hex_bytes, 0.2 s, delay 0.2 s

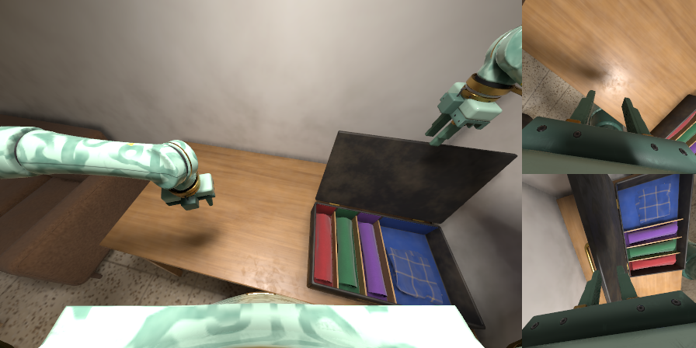R 474 299 384, 3 100 8, -22 8 -97, 28. L -177 439 257, -6 98 18, 97 1 24, 49. Base. Head 0 50. Camera 731, 0 77 64, 100 0 0

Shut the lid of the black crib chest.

80171B80F79D7F481BCC38008008008008008008E0800800800800800
